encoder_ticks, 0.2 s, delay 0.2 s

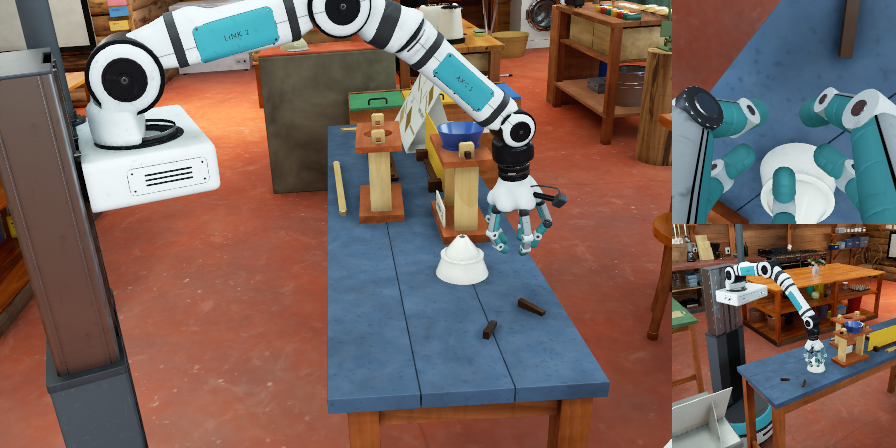R joints 9 71 61 3 41 -159, 751 -103 111, 11 2 -99, -83 55 -8, 45, tips 0 -31 147, 29 -9 147, 18 25 146, -18 25 146, -29 -9 146. Torso joints 887. Base. Camera -11 -1106 713, 32 86 -40, 92 -37 -7
2153,2860,2747,2085,2515,244,45,0,-31,147,29,-9,147,18,25,146,-18,25,146,-29,-9,146,887,0,0,2048

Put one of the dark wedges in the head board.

2203,2969,2631,2054,2578,221,46,0,-31,147,29,-9,147,18,25,147,-18,25,147,-29,-10,146,887,0,0,2048
